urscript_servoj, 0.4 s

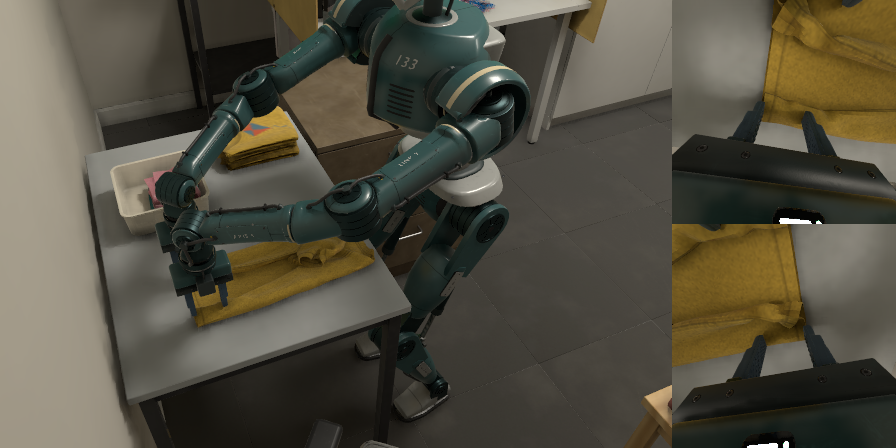R joints 73 -5 -85 34 75 -80 -47, 585 -17 33, 0 -1 -100, 100 -7 0, 53. L joints 77 12 -95 48 86 -76 -57, 593 112 34, 0 -1 -100, -100 7 0, 53. Torso joints 393. Base. Camera 720 933 988, -33 -65 -68, -89 46 0
servoj([1.2756, -0.0809, -1.4765, 0.5868, 1.3030, -1.3994, -0.8271]) # right
rq_move(133) # right
servoj([1.3451, 0.2063, -1.6595, 0.8371, 1.4995, -1.3199, -0.9943]) # left
rq_move(132) # left
set_torso([0.393])
set_base([0.000, 0.000, 0.0000])

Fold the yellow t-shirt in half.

servoj([1.2642, -0.0798, -1.4748, 0.5792, 1.2986, -1.3822, -0.8423]) # right
servoj([1.3332, 0.2013, -1.6587, 0.8196, 1.4944, -1.3099, -1.0050]) # left
set_base([0.000, 0.000, -0.0001])
